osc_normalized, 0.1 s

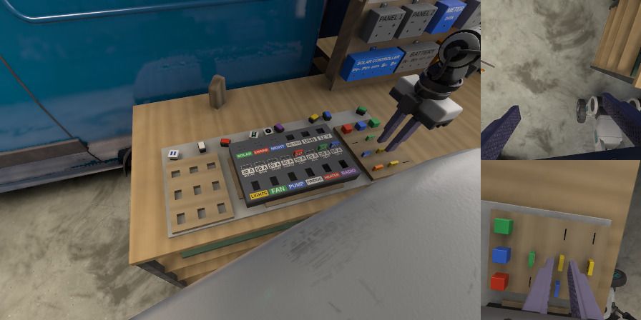R 289 -570 61, 0 0 -100, -98 21 0, 22. L 349 400 276, 0 0 -100, 20 -98 0, 128. Base. Head -28 53. Camera 135 -35 505, 53 -28 -80, -47 -88 0

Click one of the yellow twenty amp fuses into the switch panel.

[0.002, 0.004, -0.045, 0.000, 0.000, 0.000, 0.65, 0.000, 0.000, 0.000, 0.000, 0.000, 0.000, -1.00, 0.000, 0.000, 0.000, 0.000, 0.000]
